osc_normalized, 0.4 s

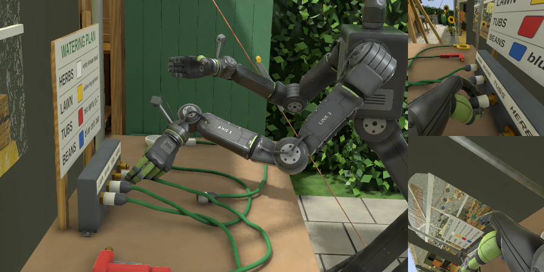R 581 -65 310, -1 99 16, 100 1 -3, 96, tips 15 -12 123, 21 106 124, 4 106 125, -13 107 122, -28 104 102. L 645 384 74, 67 9 -73, 13 -99 -1, 23, tips 15 -28 124, 24 -66 125, 6 -66 126, -10 -43 56, -22 -42 51. Camera 265 1732 600, 14 -95 -28, -99 -15 3

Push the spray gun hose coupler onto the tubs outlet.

[-0.004, 0.001, 0.002, 0.000, 0.000, 0.000, -1.00, 0.000, 0.000, 0.000, 0.000, 0.000, 0.000, 0.000, 0.000, 0.000, 0.000, 0.000, 0.000, 0.000, 0.000, 0.000, 0.074, 0.006, 0.005, 0.000, 0.003, 0.028, 0.84, 0.008, -0.068, -0.031, -0.010, 0.038, -0.012, 0.001, 0.035, -0.016, 0.000, 0.000, 0.000, 0.000, 0.000, 0.000]
